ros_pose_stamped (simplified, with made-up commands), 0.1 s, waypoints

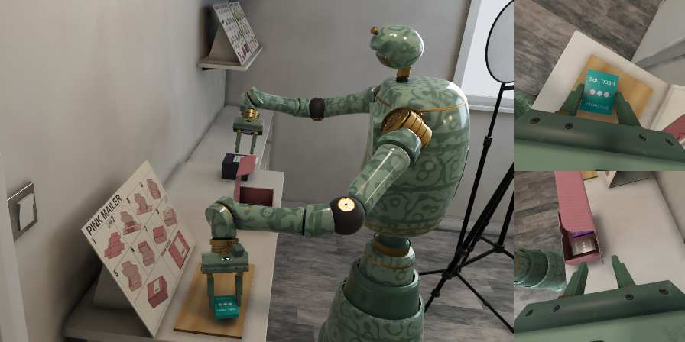R 566 -108 990, -2 61 -79, 100 8 4, 44. L 459 588 847, -15 39 -91, 93 37 0, 54. Base. Camera 269 1468 1551, 14 -92 -37, -98 -18 7
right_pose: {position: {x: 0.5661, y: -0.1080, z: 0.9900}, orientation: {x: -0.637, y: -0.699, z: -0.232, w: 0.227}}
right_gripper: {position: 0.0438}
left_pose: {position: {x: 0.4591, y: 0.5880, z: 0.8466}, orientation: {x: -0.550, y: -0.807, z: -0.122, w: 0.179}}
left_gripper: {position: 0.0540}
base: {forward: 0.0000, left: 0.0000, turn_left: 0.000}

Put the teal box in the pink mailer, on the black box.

right_pose: {position: {x: 0.5651, y: -0.1080, z: 0.9910}, orientation: {x: -0.637, y: -0.699, z: -0.232, w: 0.227}}
left_pose: {position: {x: 0.4609, y: 0.5823, z: 0.8761}, orientation: {x: -0.551, y: -0.806, z: -0.117, w: 0.180}}
left_gripper: {position: 0.0471}
base: {forward: 0.0002, left: 0.0000, turn_left: 0.000}
